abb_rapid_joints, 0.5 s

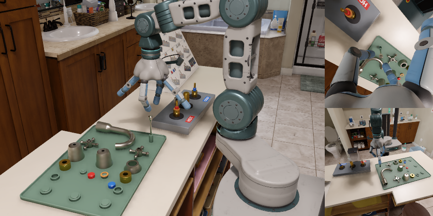R joints 52 -39 -5 116 2 68 -98, 448 -199 147, 0 -1 -100, 11 99 -1, 35, tips 0 -27 157, 124 0 138, 0 27 158, -124 0 138. Torso joints 585. Base. Camera 83 696 589, 31 -85 -43, -94 -34 -1
MoveAbsJ [51.8,-39.1,-4.8,116.5,1.6,68.4,-98.0], vmax, fine, tool0;
g_MoveTo 35.3;
Set_thumb [0.0,-27.2,157.1];
Set_index [123.9,0.0,137.9];
Set_middle [0.0,27.1,157.6];
Set_ring [-123.8,0.0,138.4];
Set_torso [585.0];
Set_base [0.0,0.0,0.0];

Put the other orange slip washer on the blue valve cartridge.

MoveAbsJ [34.8,-39.5,-6.2,118.9,0.4,67.9,-62.1], vmax, fine, tool0;
g_MoveTo 34.8;
Set_thumb [0.0,-26.2,157.1];
Set_index [123.6,0.0,138.3];
Set_middle [0.0,26.7,157.7];
Set_ring [-123.7,0.0,138.6];
